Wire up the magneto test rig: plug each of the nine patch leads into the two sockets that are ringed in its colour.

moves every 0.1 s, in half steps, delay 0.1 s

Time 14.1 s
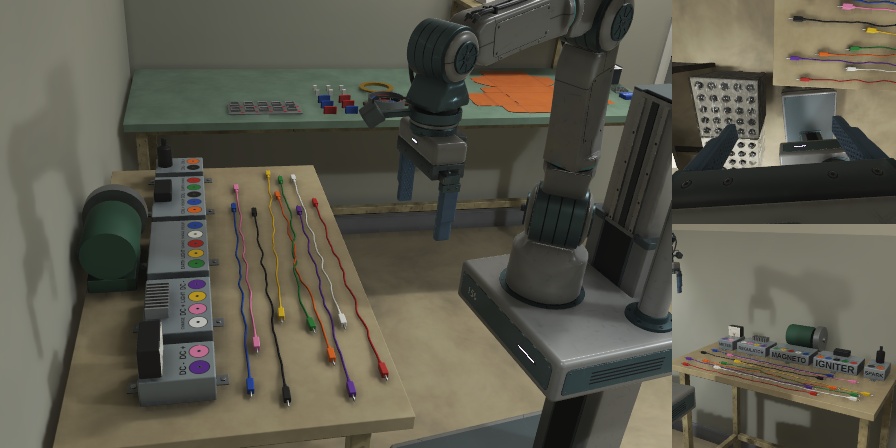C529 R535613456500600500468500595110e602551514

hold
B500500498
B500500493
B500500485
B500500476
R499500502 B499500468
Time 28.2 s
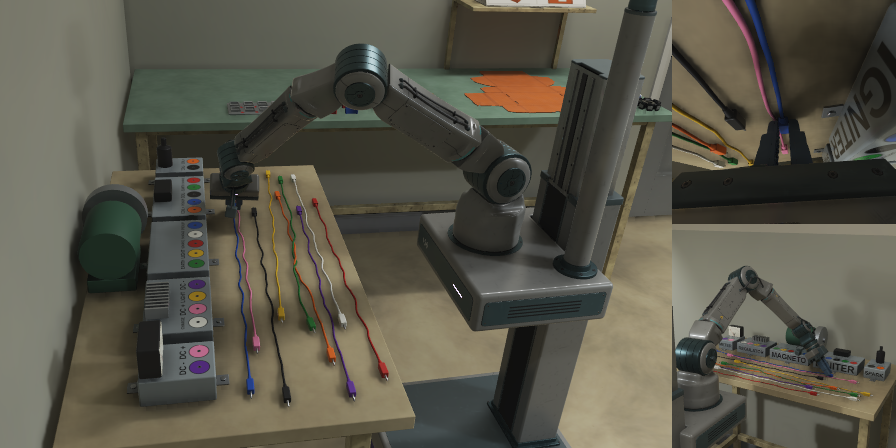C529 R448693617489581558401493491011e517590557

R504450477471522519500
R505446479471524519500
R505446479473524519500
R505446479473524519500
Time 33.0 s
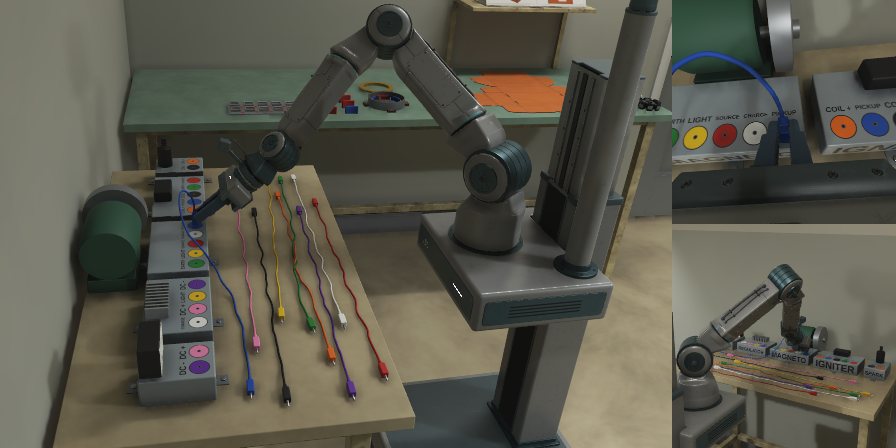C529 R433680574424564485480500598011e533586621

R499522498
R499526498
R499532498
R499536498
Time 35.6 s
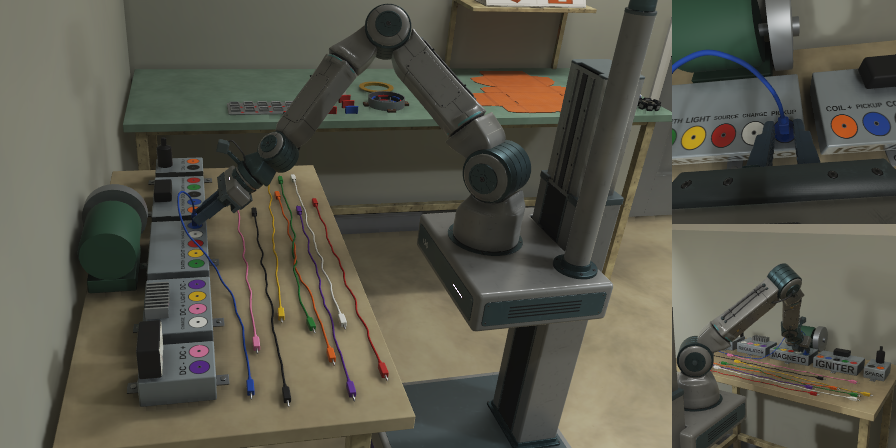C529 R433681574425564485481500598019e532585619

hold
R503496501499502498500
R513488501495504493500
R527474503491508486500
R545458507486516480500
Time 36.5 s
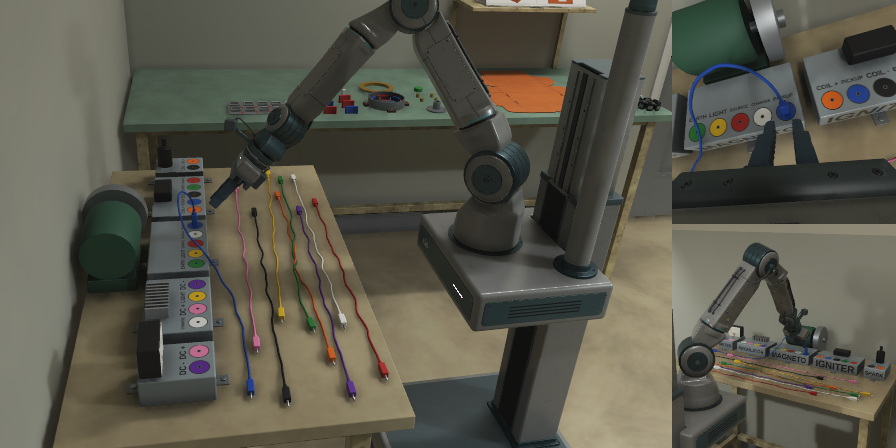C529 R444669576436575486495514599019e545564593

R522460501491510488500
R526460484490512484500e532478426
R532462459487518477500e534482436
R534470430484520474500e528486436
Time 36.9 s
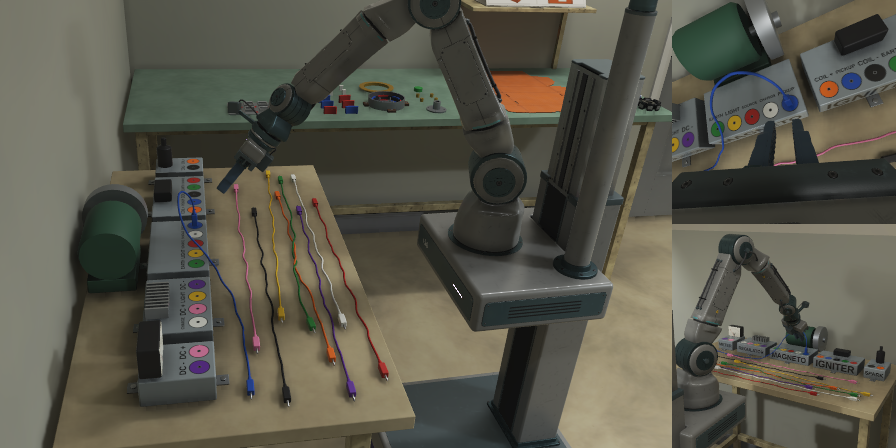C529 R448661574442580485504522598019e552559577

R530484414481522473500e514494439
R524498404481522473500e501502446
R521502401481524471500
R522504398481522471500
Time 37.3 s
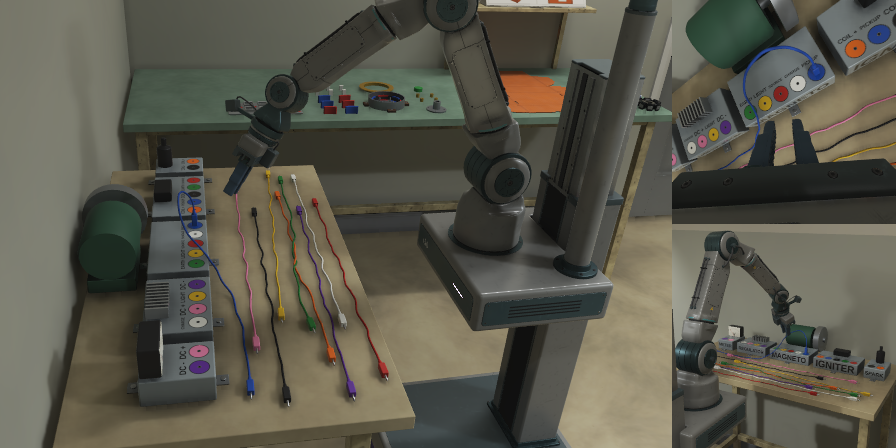C529 R454658556456588482524531592019e554558565

R521502401481522473500
R521502401481522473500
R521502401479522472500
R521504401479522472500
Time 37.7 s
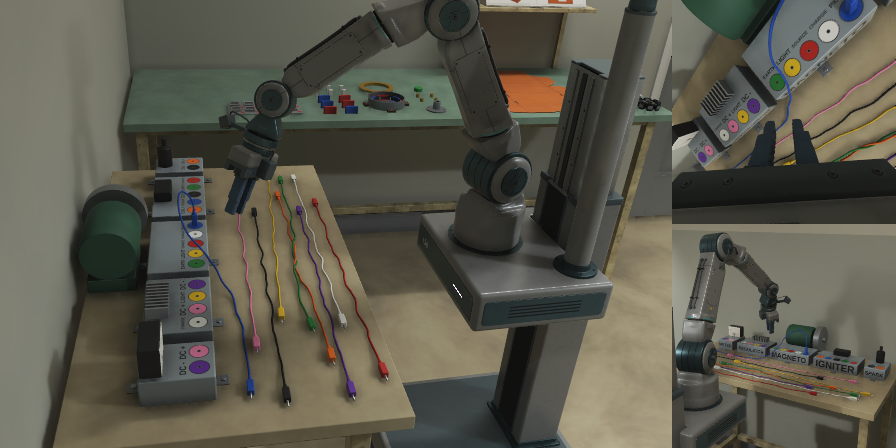C529 R459658535471593476545535582019e552561558

R521504401481522473500
R522502398481522473500
R523502400480522473500
R522502403480522473500
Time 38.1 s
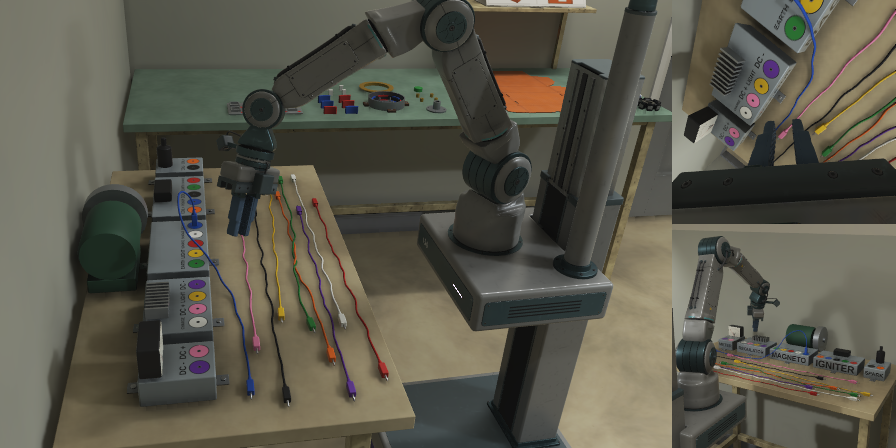C529 R464659514485593467564535568019e548564551

R521502401480520473500
R521504401481520473500
R521504401481520473500
R522512403480522473500
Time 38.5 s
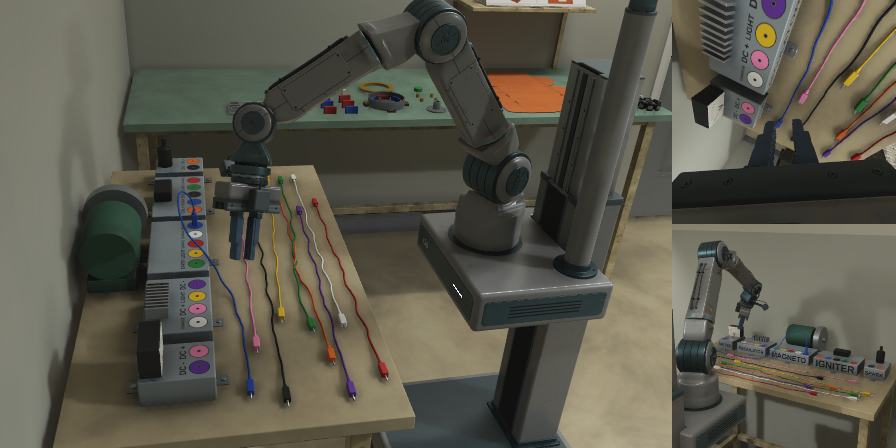C529 R468659494497590456580529553019e544569545

R521526407479522472500
R517546419479522472500
R513566436480522473500e461544474
R508574457480522473500
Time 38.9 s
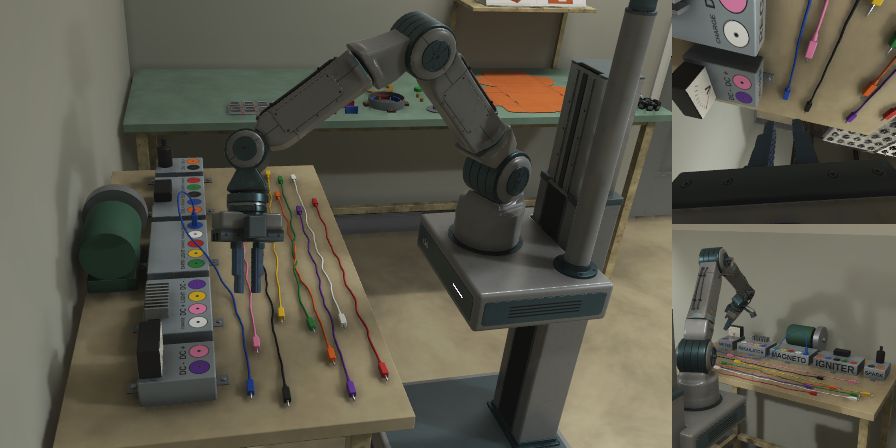C529 R472666476507582443592518536019e537576540

R506570475481522473500
R502556489482520475500
R502536493484516480500
R500520496489510487500
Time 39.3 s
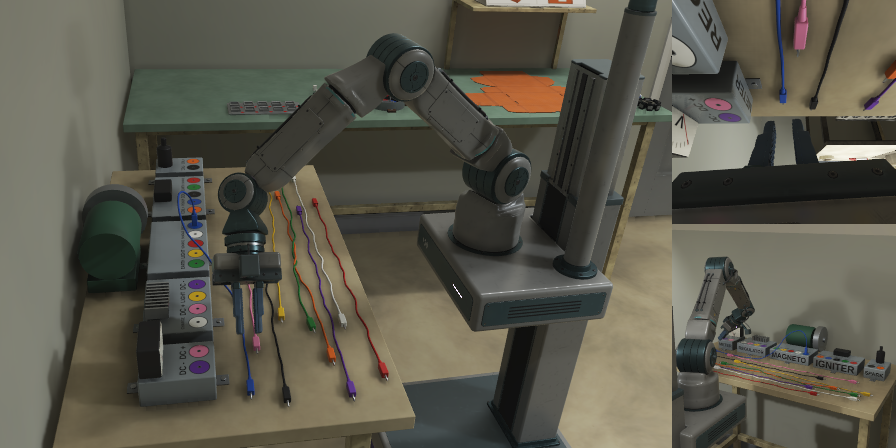C529 R473680471512572432598503520019e529584540

hold
hold
hold
hold
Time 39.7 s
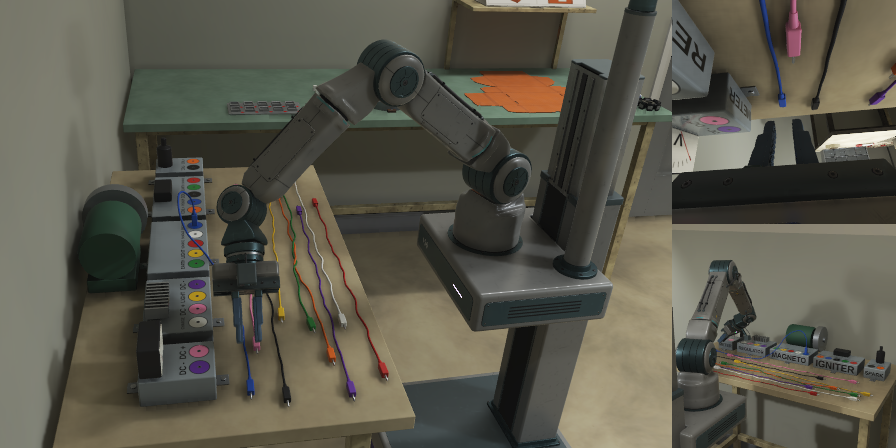C529 R473681470512569429598500517019e528585540

R500512489500502500500
R502524476
R503540467
R505548466
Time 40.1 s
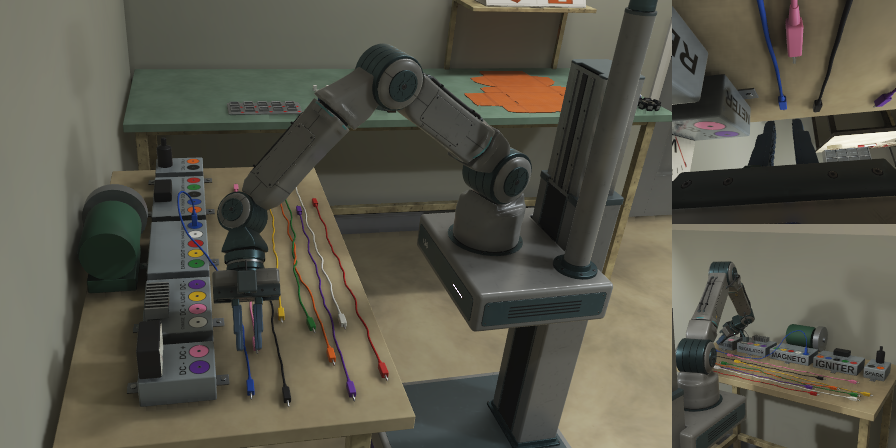C529 R473686466512569429599500517019e527588538

R506546470
R505536473
R501524480
R502516489
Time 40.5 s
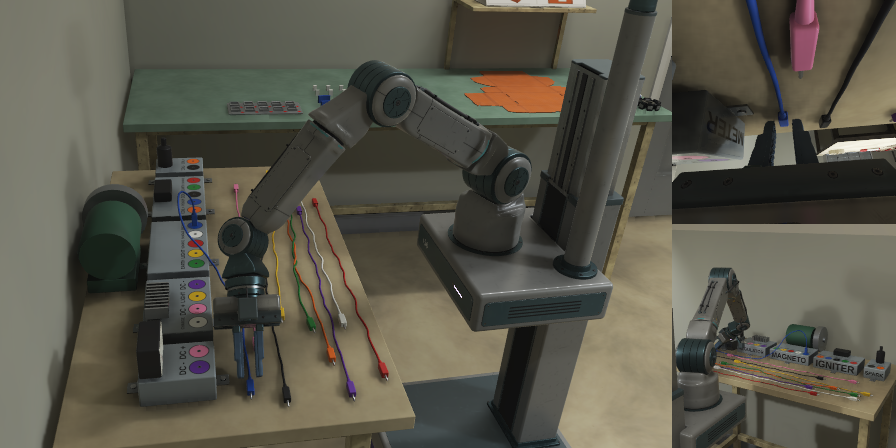C529 R474693460512569429599500517019e524594534

R502510495
R501508497
R499506498
hold
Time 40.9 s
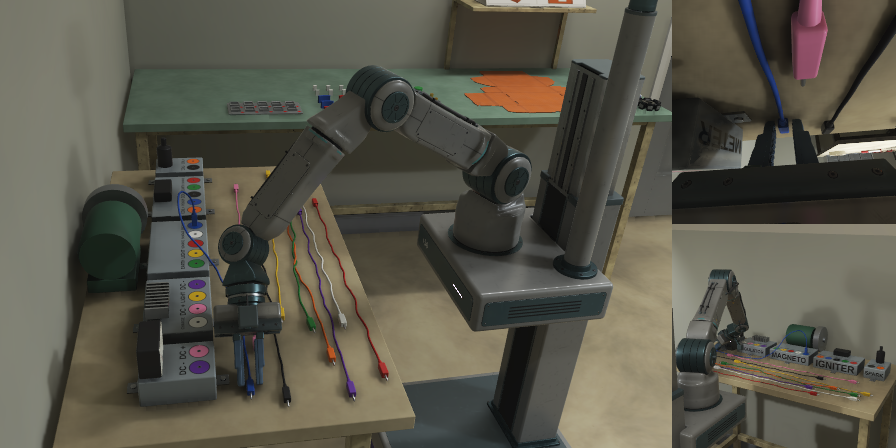C529 R475695460512569429599500517019e524595534

R500502500
R500502500500498500481
hold
hold
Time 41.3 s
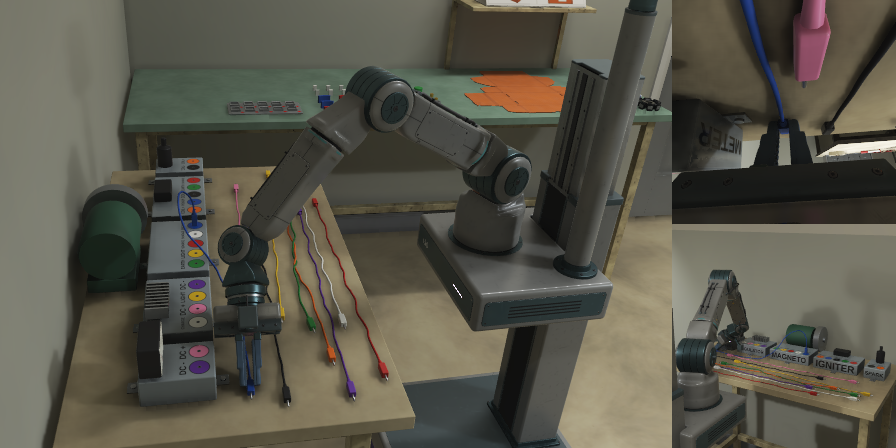C529 R475695460512569429598500517011e523595534

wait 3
R500488506504496505500
R499470513509492512500
R496440525513484519500
R496416536516480522500
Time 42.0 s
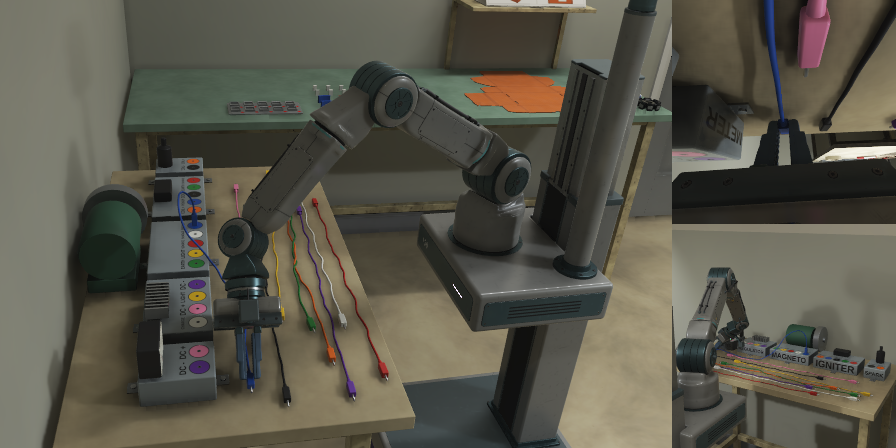C529 R474690462511574433597506523011e527590534

R494400541517480524500
R494394541517478524500
R491396544517478524500
R487402552517478524500
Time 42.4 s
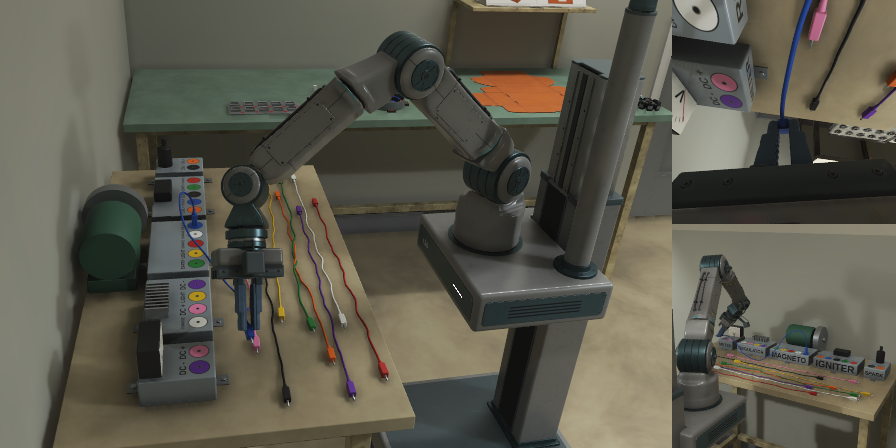C529 R473668471507583444590519539011e538577537

R481422571517480524500e539458520
R475446588517480524500
R469472601517478524500
R465488609517478524500
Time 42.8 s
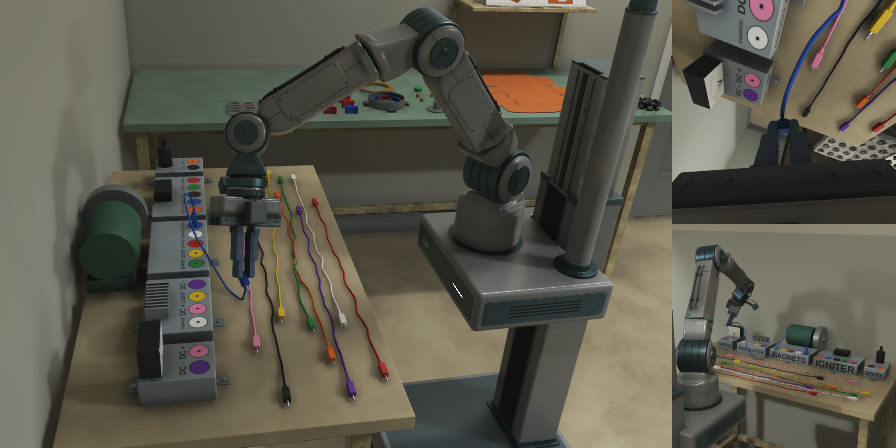C529 R468656488499589455579528555011e544570542

R465498609517478524500
R465500609518480525500
R465502609518480525500
R465500609517480524500
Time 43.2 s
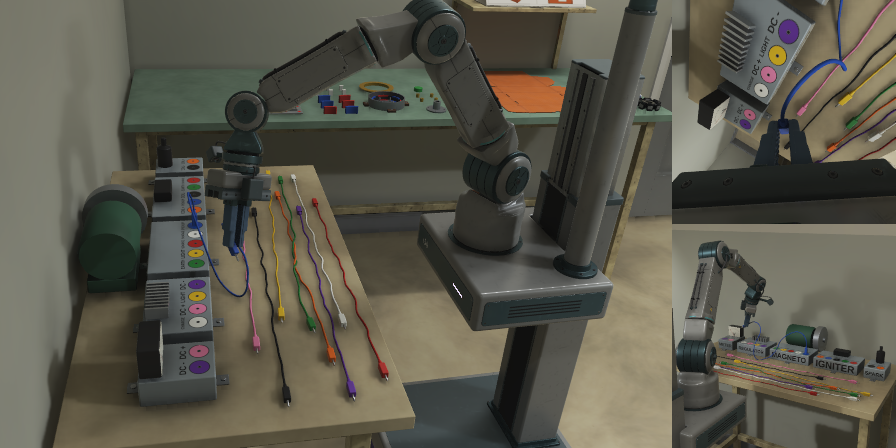C529 R461656510489593465564533569011e545566549

R464500609517480524500
R465500609517478524500
R465498609517478524500
R465500609518480525500
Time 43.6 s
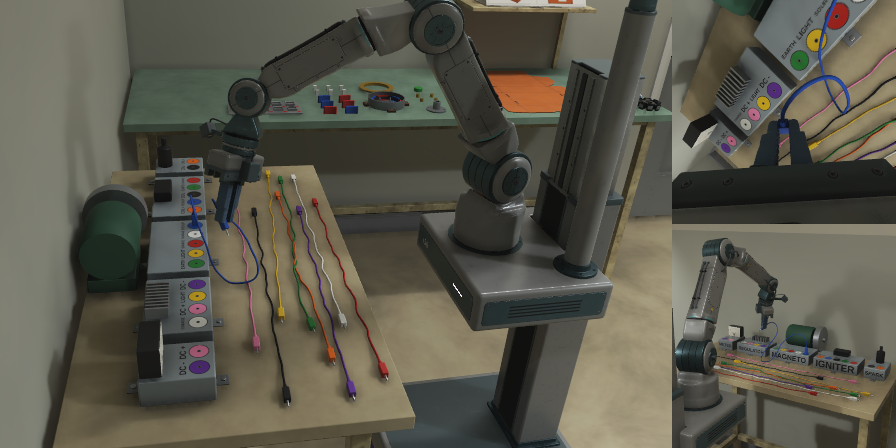C529 R453656533478594474546534582011e546564556

R465500607518480525500
R467500608517480524500
R465500609517478524500
R465500609517478524500
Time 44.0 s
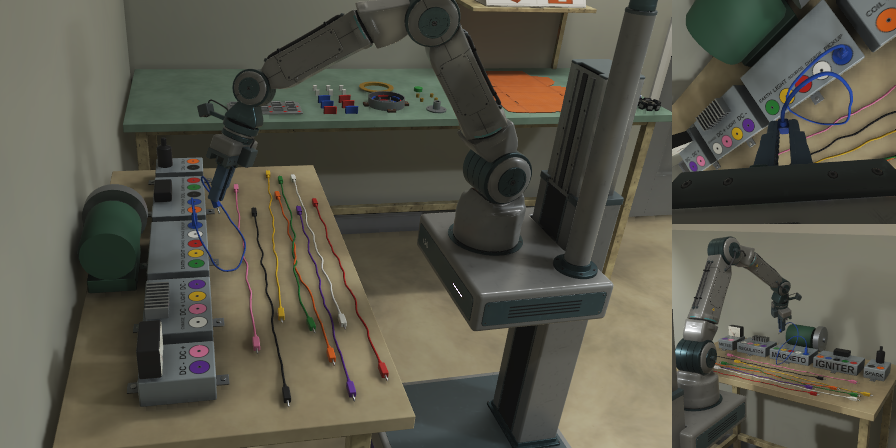C529 R446656555465592481528530591011e545563564

R465498609518480525500
R465498609518480525500e492502541
R465500609518480525500
R465502607517478524500
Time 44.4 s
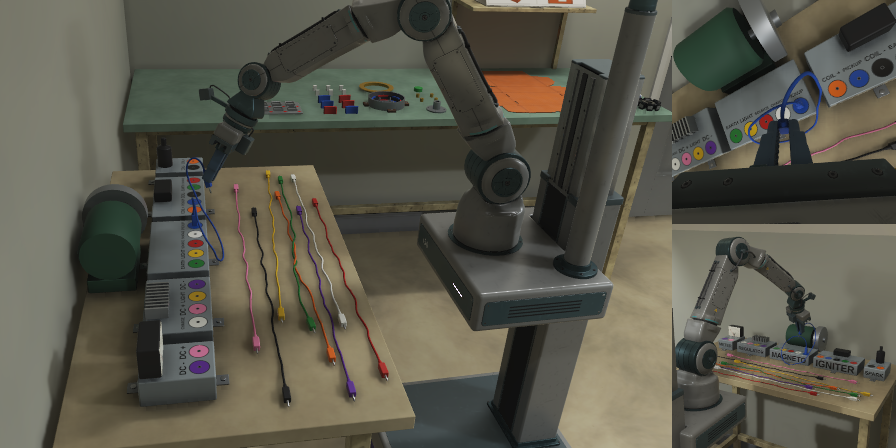C529 R439656577452586486509521597011e543563574

R465506607515478524500
R463516603515478524500
R465542585518478525500
R468566563518480525500
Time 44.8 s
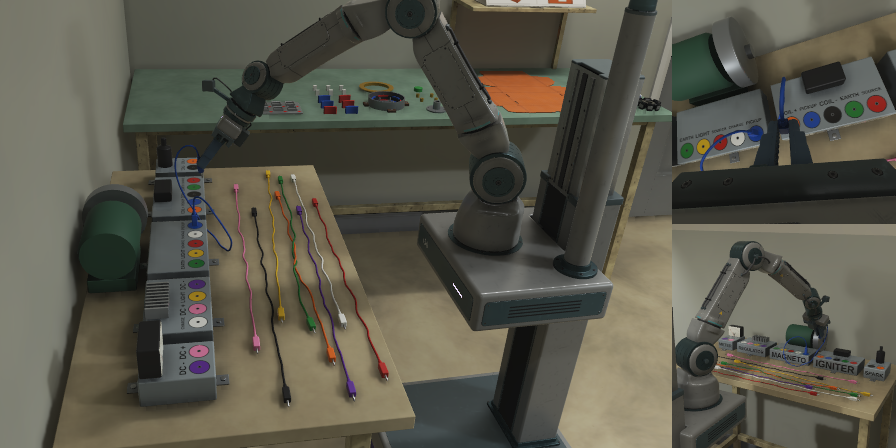C529 R431660598440579487491509599011e539567589

R477576536514482520500
R486568514510486516500
R492548501505492509500
R495528498
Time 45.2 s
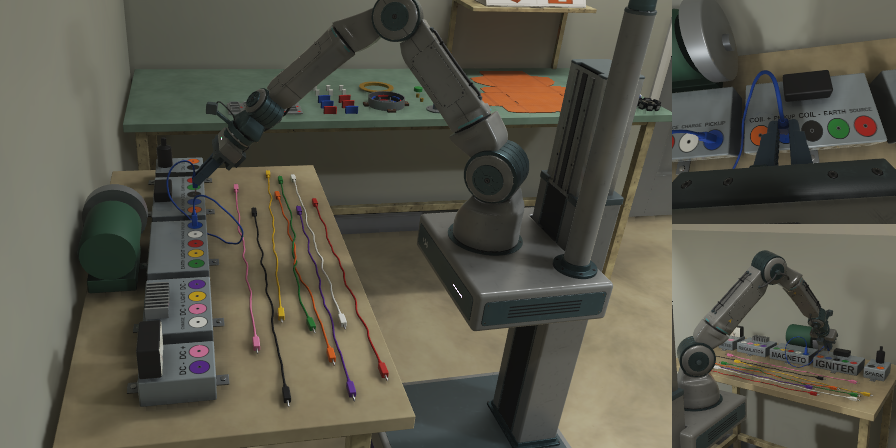C529 R427674603432572487481500598011e536576609

R499512496
hold
R500500500
hold
hold
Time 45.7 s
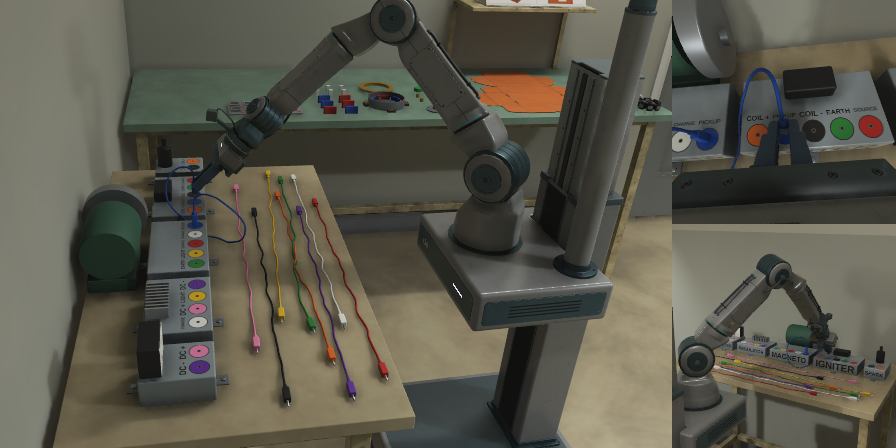C529 R427675603432572487481500598011e535577610

R500504500501500502500
R498508501
R498512501
R499512498
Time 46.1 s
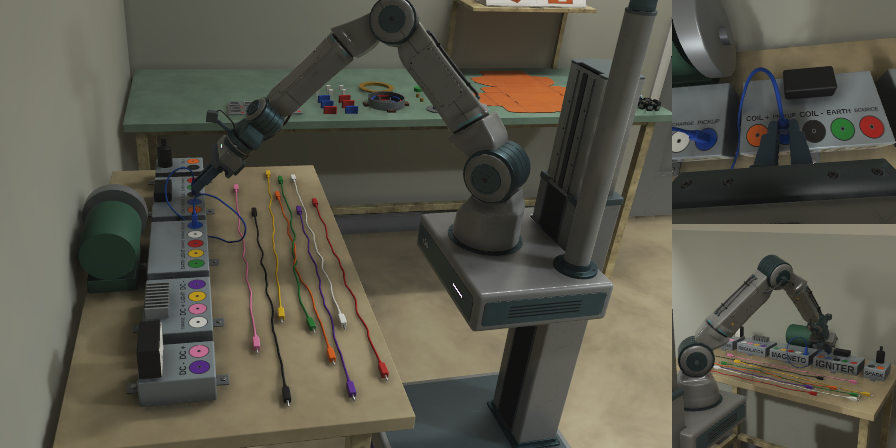C529 R427676603432572487481500598011e535578613

R500512500
R500512500
R500514500
R500516500
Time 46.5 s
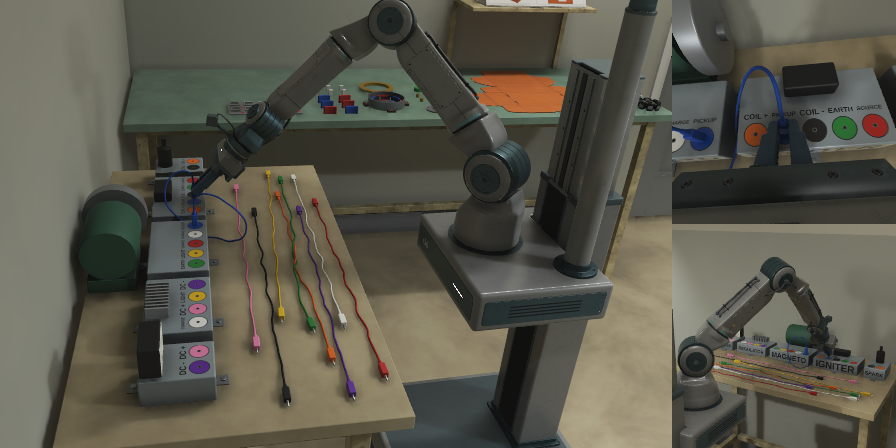C529 R427678603431572487481500598011e535580615

R500518500
R500516500
R500520500
R500524500
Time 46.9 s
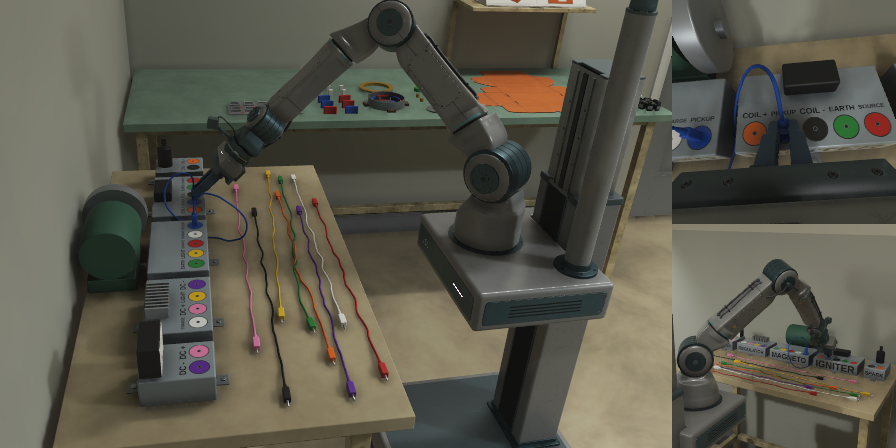C529 R427680603431571487481499598011e535582618

R500528500
R500526500
R500530500
R500534500
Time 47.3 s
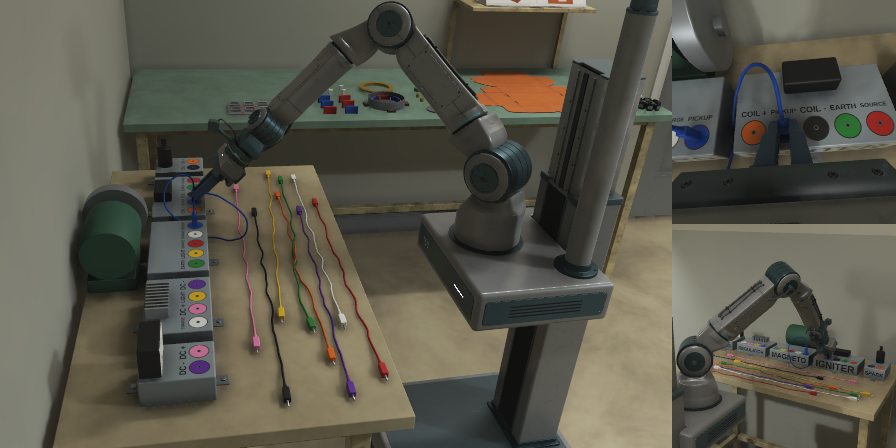C529 R427681603430570487481499598011e535583620

R496504501500500500500
R498504501500500496500
hold
hold
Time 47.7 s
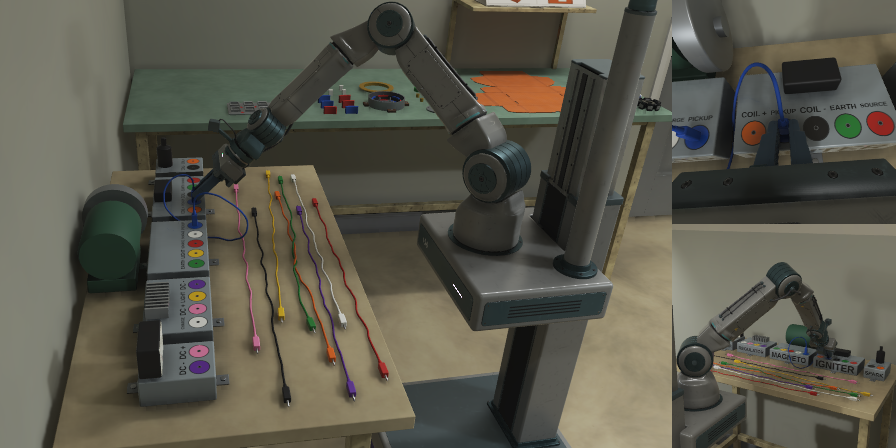C529 R427681603431571487481500598011e534582618

hold
hold
R500500500499500498500
R502496499
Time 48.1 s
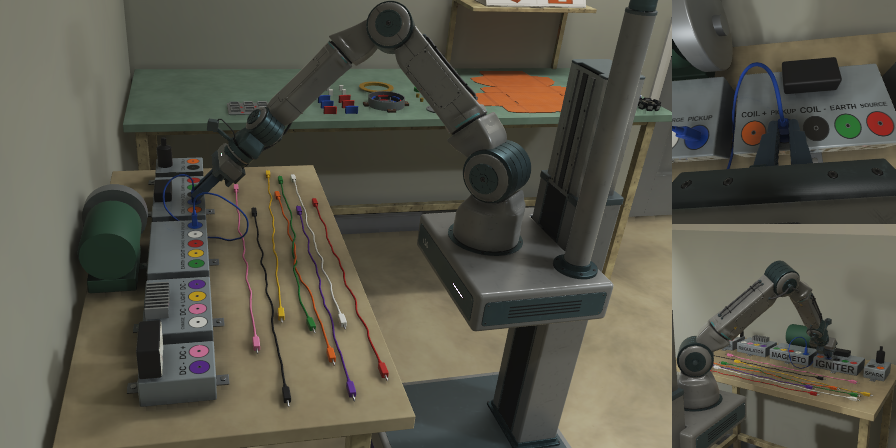C529 R427681603431571487481499598011e534582618

hold
hold
R502498499
hold
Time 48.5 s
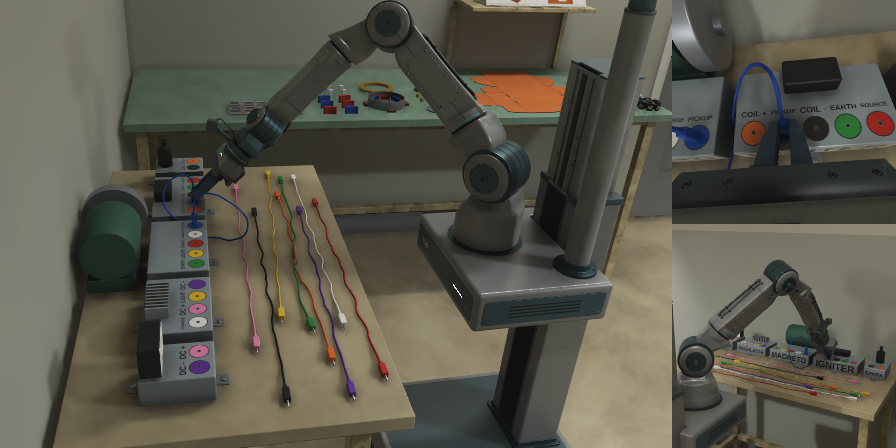C529 R427681603431572487481500598011e534582617

hold
hold
R500500500
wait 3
R500500500500500500510
R500500500500500500508
hold
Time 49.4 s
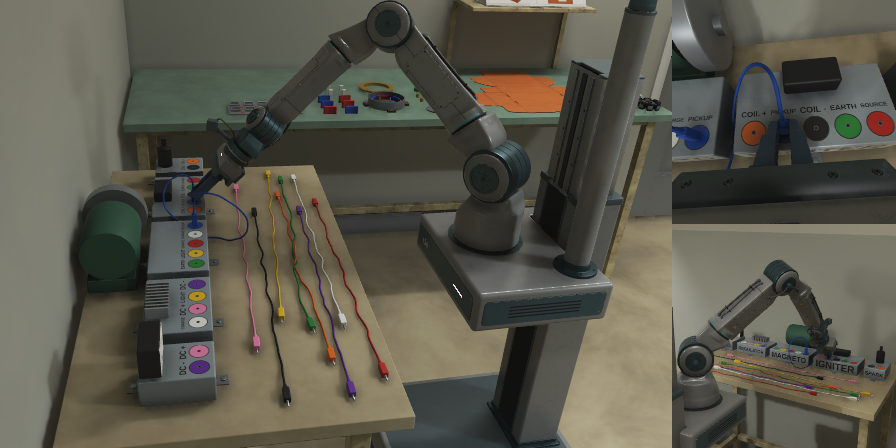C529 R427681603431572487481500598021e534582617

R509494501499504496500
R518482504494508489500
R536458504489514483500
R550434507485520478500
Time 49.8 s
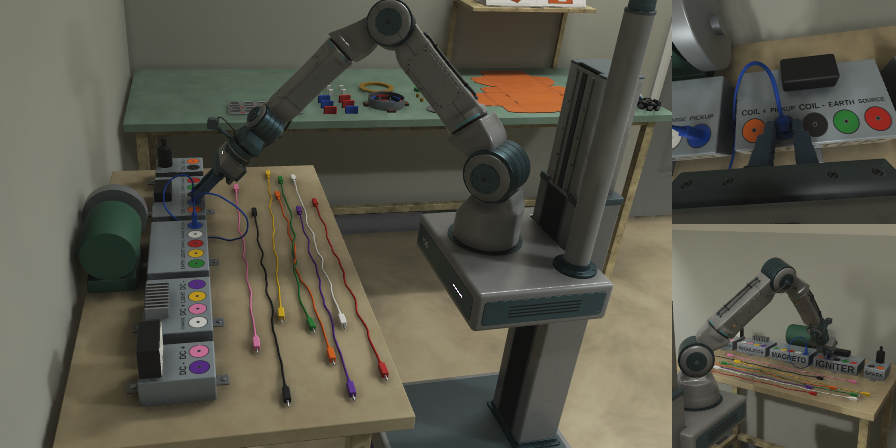C529 R429678603434574487484503599019e535575606

R559416504483526476500
R561410497482526475500
R555428469483526472500
R548454433483526470500
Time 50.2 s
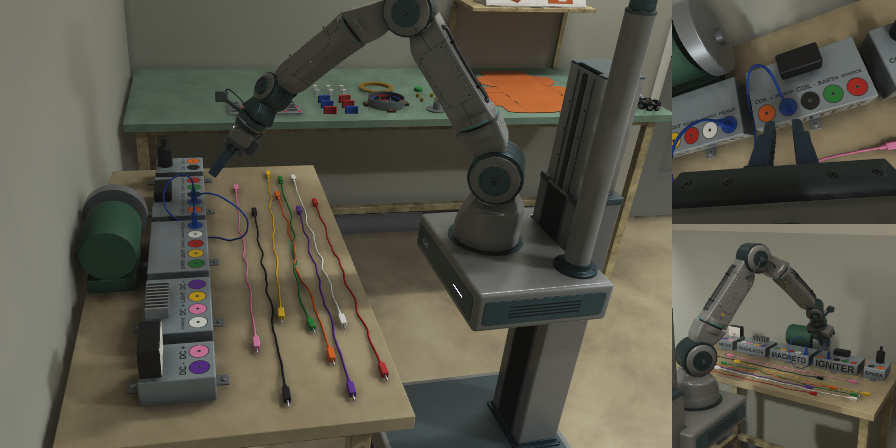C529 R441662603445583488503517599019e544564586

R539480404483526472500
R535496393481526473500
R533502392481524473500
R530504391481524473500
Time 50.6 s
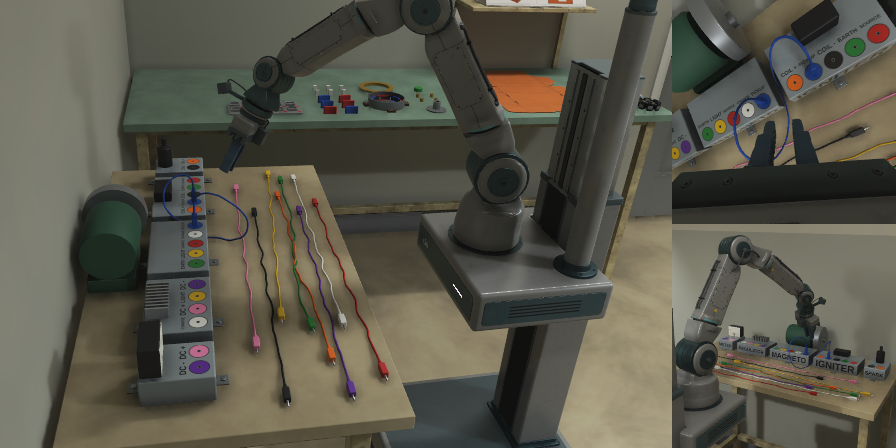C529 R449658584460590485525526593019e547561574

R528502392482526475500
R528504392482526475500
R529504393481524473500
R530502391481524473500
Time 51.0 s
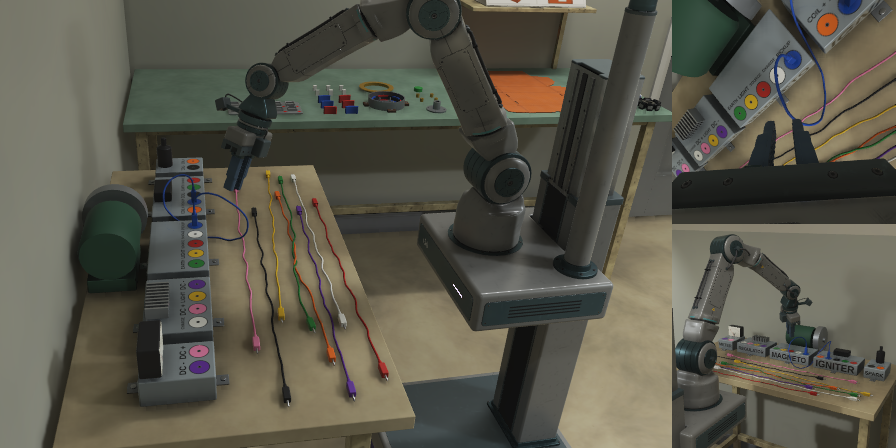C529 R455658561474594480546531583019e547561565

R530502391481526473500
R530504391481526473500
R528504392482524475500
R528502392482524475500
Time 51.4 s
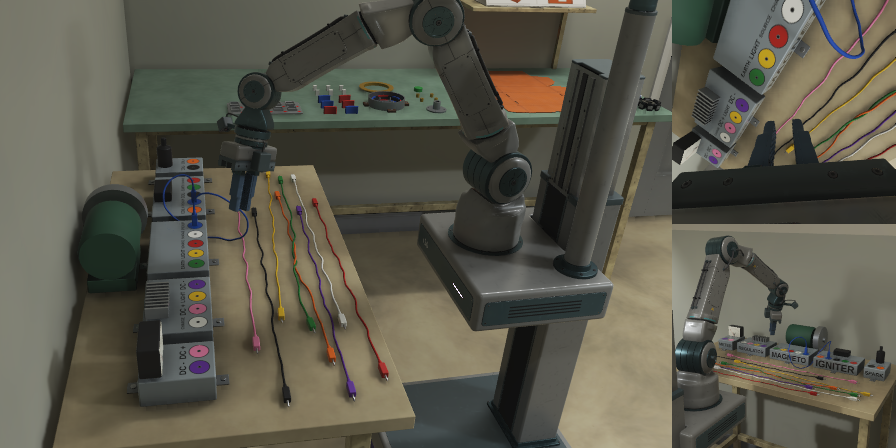C529 R461659539488595471566530569019e546563559

R531502393482524475500
R529502393480526473500
R529510393480526473500
R528524398482524475500
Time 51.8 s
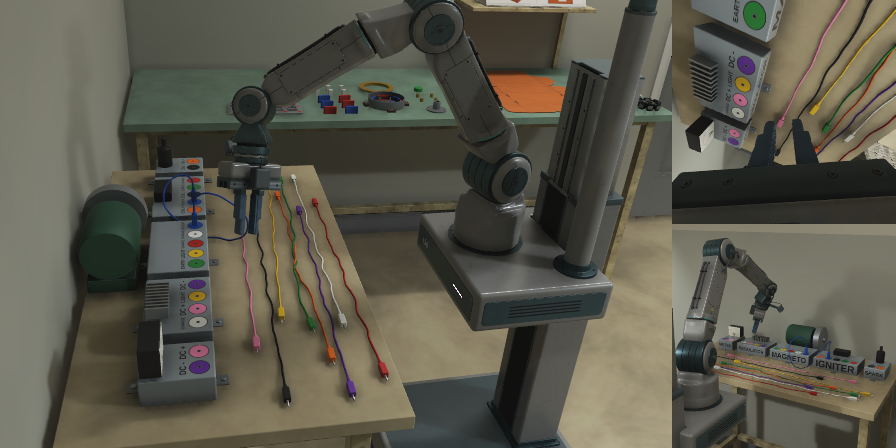C529 R468659517499591459582524552019e545566553

R524546410482524475500e475528467
R518568427482524475500
R510578452480526475500
R504574471480526475500
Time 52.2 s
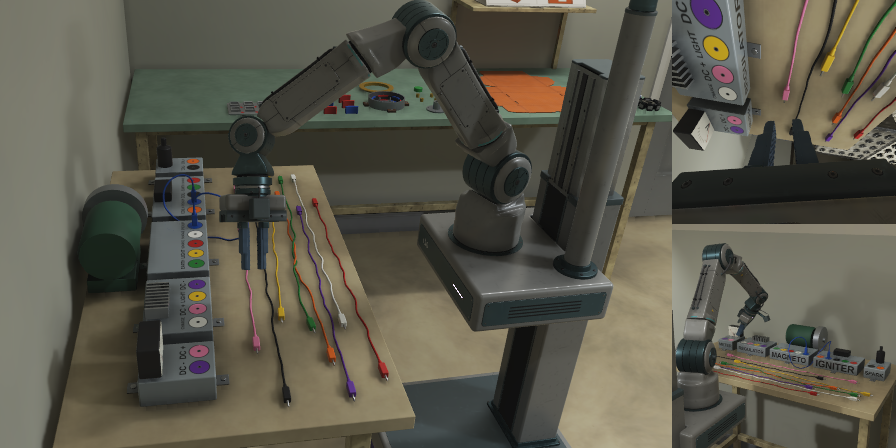C529 R472670499508585448593512534019e538573547

R501556487484522478500
R502536493487516481500
R501518497491512488500
hold
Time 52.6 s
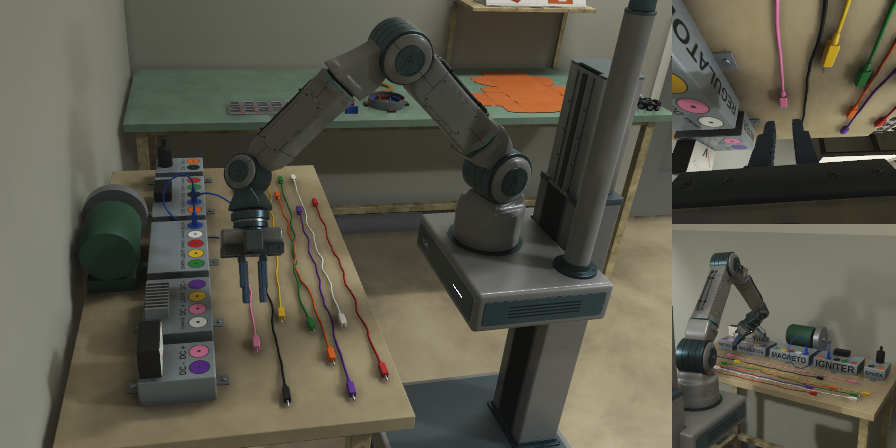C529 R473681496512577438598501519019e531578548

hold
R500500500
hold
R500508496
R501520491500498500500
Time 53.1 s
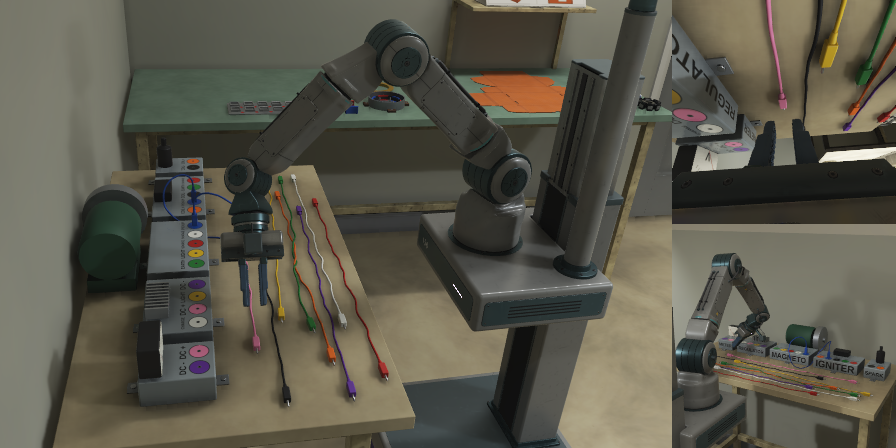C529 R473681496511577437598500518019e530578548

R503536484
R503546480
R506546475
R506540475
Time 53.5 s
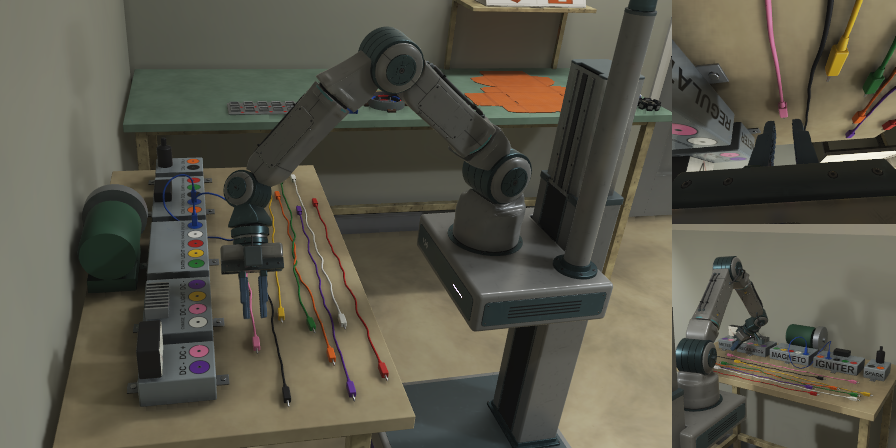C529 R473689492512577437598500519019e527583546

R504528477
R503518484
R501512491
R500510496
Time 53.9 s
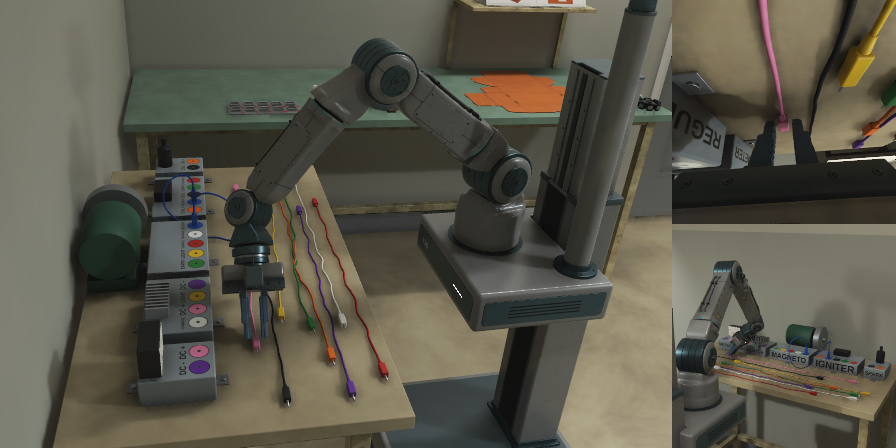C529 R474694488512577437598500519019e525586544

R499506498
R500504500
R500502500500500500481
hold
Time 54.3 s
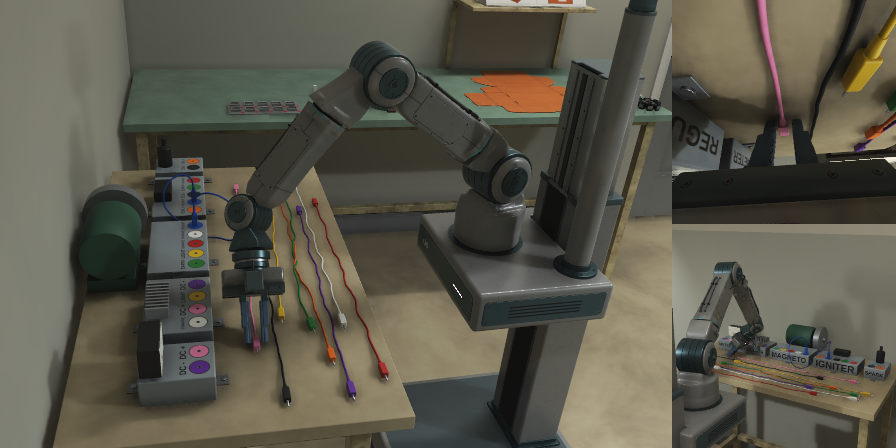C529 R474696488512577437598500519017e525587543

hold
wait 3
R501496504504494505500
R500488506509488512500
R498474511514482520500
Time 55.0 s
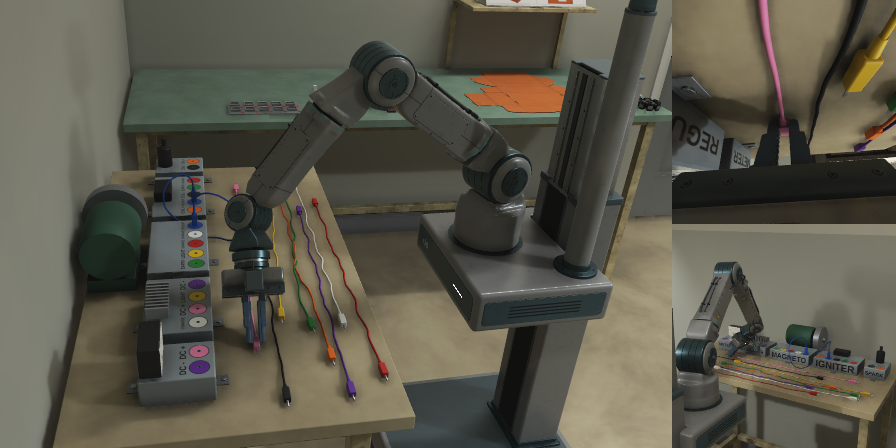C529 R474695488512578439598502521011e526585543

R496462518518478525500
R495454521519476527500
R497452520519476529500
R497452520519476529500
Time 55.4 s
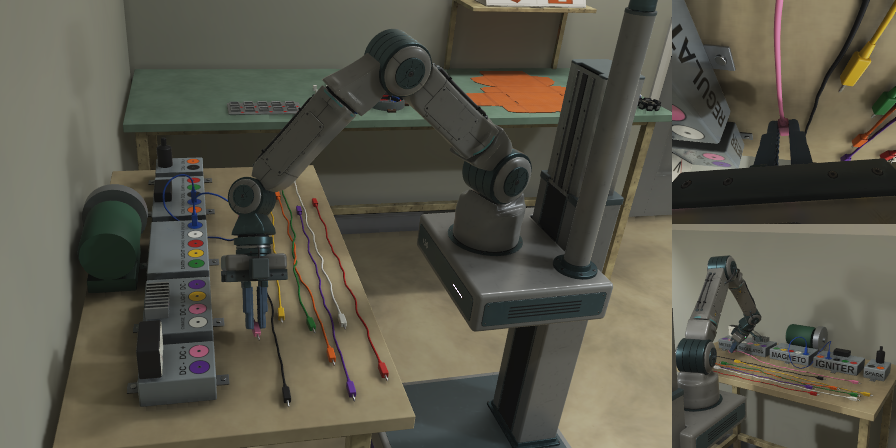C529 R473687492506586450591516537011e534578542

R499452520519476527500
R496452518519476527500
R496452518520478527500
R497452516520478527500
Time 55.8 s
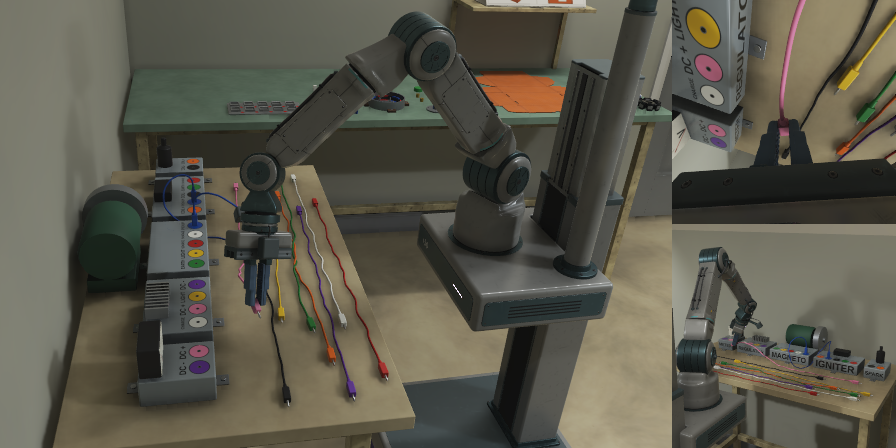C529 R473677496495592462579527555011e544570541

R497452516519476529500
R495450515519476529500
R493450515519476527500
R488452513519476527500
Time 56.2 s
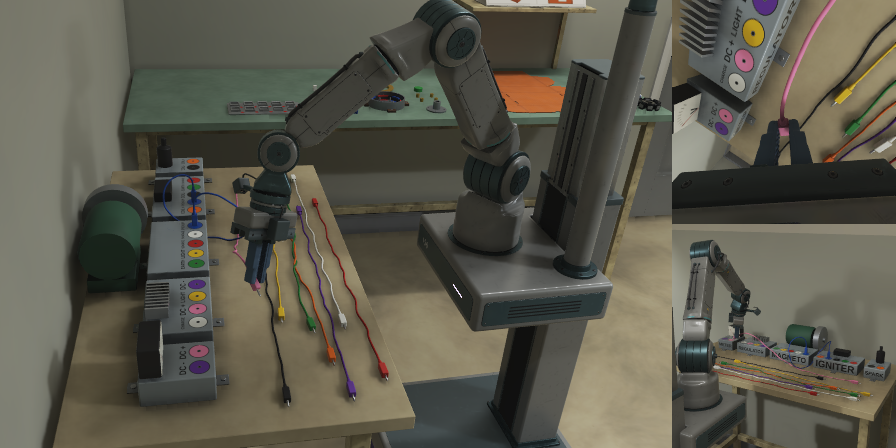C529 R472667499481594473562533571011e554565542

R481456511519476527500
R472460506519478529500
R465468502521478528500
R456478497521476528500
